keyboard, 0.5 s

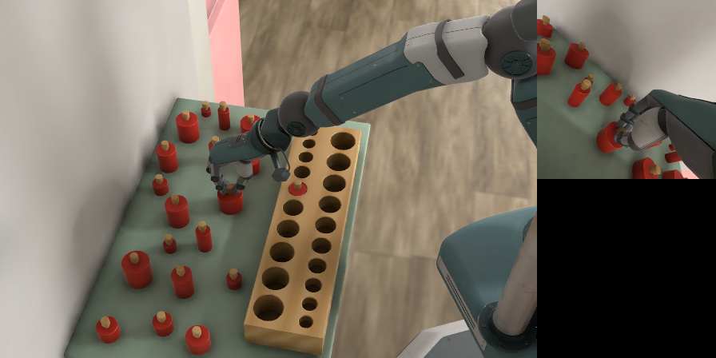R -89 1003 871, -8 100 2, -96 -8 25, 7, tips 15 35 125, 24 56 126, 6 57 126. Base. Camera 1062, -1 75 66, 100 2 0

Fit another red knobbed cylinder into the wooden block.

> d7 r23 w4 x7 thumb 1 12 -4 index -1 -7 -1 middle 0 -7 -2
